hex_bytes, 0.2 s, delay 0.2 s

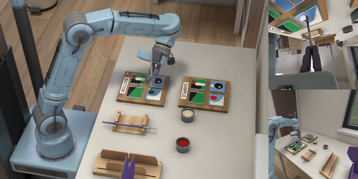R 31 1094 1185, -33 68 -65, 89 1 -45, 6. Camera 1193, -2 70 72, 100 3 0

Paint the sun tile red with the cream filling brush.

7FF7A1802800800800FFF
